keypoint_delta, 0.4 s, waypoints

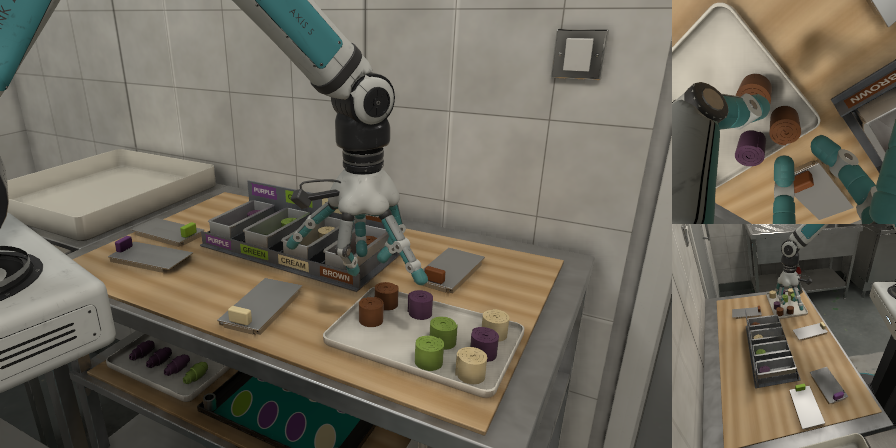R 37 384 777, 1 100 4, 54 -4 84, 46, tips 0 -31 146, 112 -36 129, 18 25 146, -18 25 147, -113 -37 129. Base. Camera 492, -1 39 92, 100 2 0

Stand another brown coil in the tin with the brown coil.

R510503471503499502498500494t500500500i500500500m500500500r500500500l499500499 B500500500
